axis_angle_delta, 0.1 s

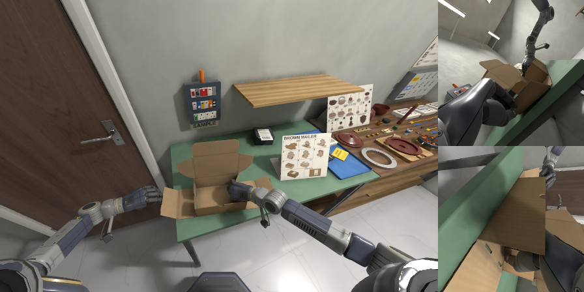R 498 -82 21, 74 3 -67, -4 100 -1, 0, tips 15 42 124, 22 56 125, 4 53 124, -12 51 120, -28 53 109. L 430 265 48, 44 -60 -67, -10 71 -70, 0, tips 15 -42 124, 21 -52 125, 4 -50 125, -12 -51 122, -28 -53 109. Base. Head 0 43. Camera 112 -1 670, 73 0 -68, 0 -100 0

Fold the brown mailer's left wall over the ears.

right position: 0.1 -0.1 -1.4; rotation: -0.28 -0.86 -0.43 2.4; gripper: 0.0; thumb: 0.3 2.8 -1.4; index: -0.2 -1.6 -0.6; middle: 0.0 -0.6 -0.3; ring: 0.0 -0.1 0.0; little: 0.0 -0.1 0.0
left position: 0.4 -2.1 -0.7; rotation: -0.95 0.22 -0.20 0.2; gripper: 0.0; thumb: 0.0 -0.3 -0.1; index: 0.0 0.3 -0.1; middle: 0.0 0.1 -0.1; ring: 0.0 -0.1 0.0; little: 0.0 0.0 0.0
base: 0.0 0.0 0.0
